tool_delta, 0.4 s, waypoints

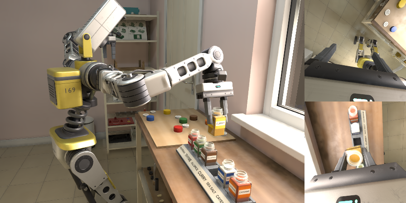R 212 250 720, 8 95 -29, -96 0 -29, 44. L -266 92 1455, 0 100 0, 58 0 -82, 110. Base. Camera 452, 0 25 97, 100 0 0

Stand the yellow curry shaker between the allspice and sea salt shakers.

R511510582497500509490 L500500500 B500500500
